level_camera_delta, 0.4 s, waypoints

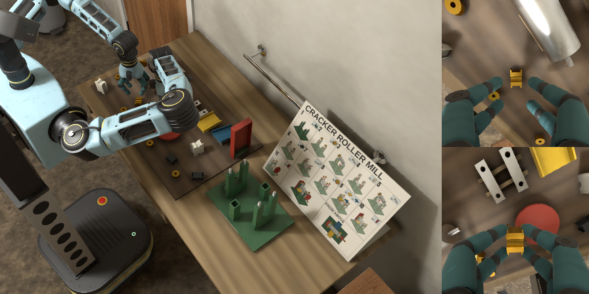R -194 1181 1012, -1 100 1, 16 1 -99, 16, tips 19 -17 129, 19 16 130, -19 16 130, -19 -17 130. L -326 1206 1107, -1 100 0, 100 1 -5, 33, tips 19 24 131, 19 -24 131, -19 -24 131, -19 24 131. Base. Camera 2119, 0 82 57, 100 1 0

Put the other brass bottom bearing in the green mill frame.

R499499500500500500485t500526486i500460471m500459470r500541471 L502534495500498498499t500500500i500500500m500500500r500501500
